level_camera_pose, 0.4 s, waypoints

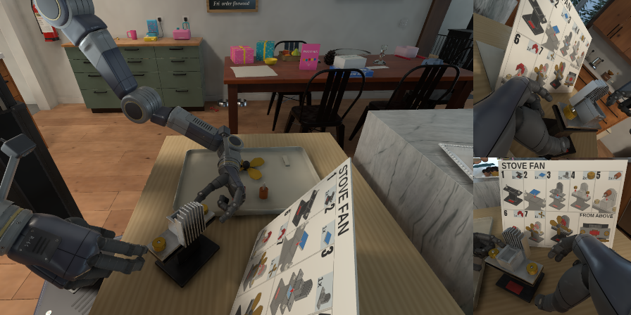R -193 347 254, 33 80 51, 86 -3 -52, 65, tips 15 6 124, 24 84 126, 6 87 125, -10 40 66, -21 39 59. L -63 413 399, -62 17 -77, -78 0 63, 45, tips 15 -5 124, 15 -88 125, 7 -43 74, -10 -40 66, -22 -39 59. Base. Camera 497, 0 56 83, 100 1 0
R452587313533580551586497448065t500500500i500500500m500500500r500500500l500500500 L484603350438517423422500563045t500500500i500500500m500500500r500500500l500500500 B500500500

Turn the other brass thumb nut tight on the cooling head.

R454586315525589539587498450036t500517500i500487500m500488500 L481603346440517422421500561037t500494500i500506500
